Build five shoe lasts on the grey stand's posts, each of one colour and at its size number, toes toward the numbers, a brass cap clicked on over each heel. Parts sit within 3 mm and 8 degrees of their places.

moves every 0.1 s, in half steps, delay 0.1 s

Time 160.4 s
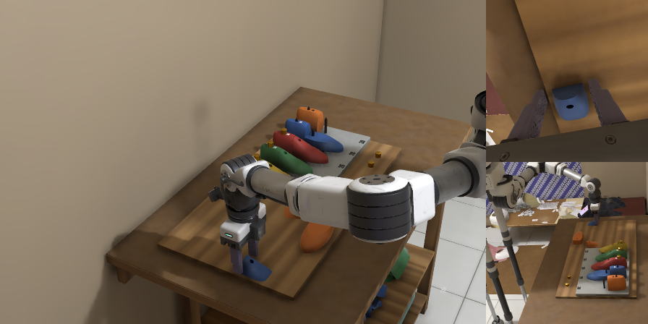C533 R490729497500600500552500585054e543643429

R500512500
R500504500
hold
R500500500500500500477
hold
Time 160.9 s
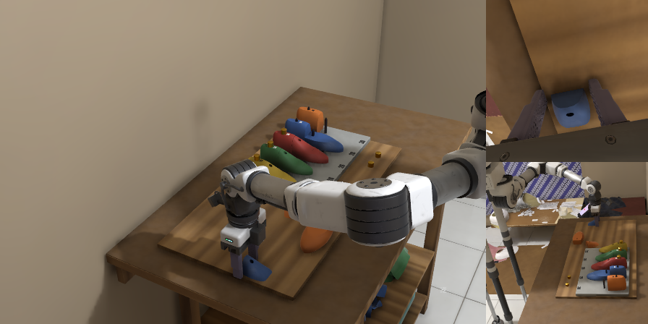C533 R490732497500600500552500586054e542645430

hold
hold
hold
hold
hold
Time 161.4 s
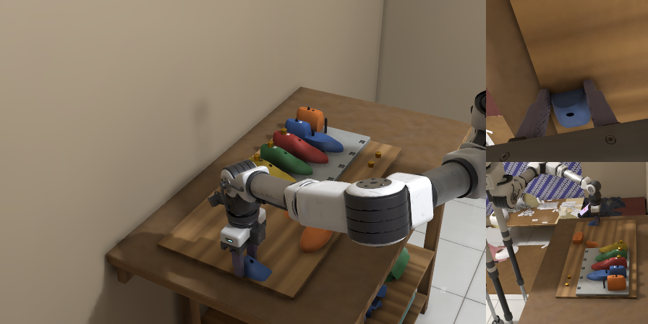C533 R490732497500600500552500586042e542644430

hold
R504484509
R509470521
R519464547e490484517
R529466576e478486536
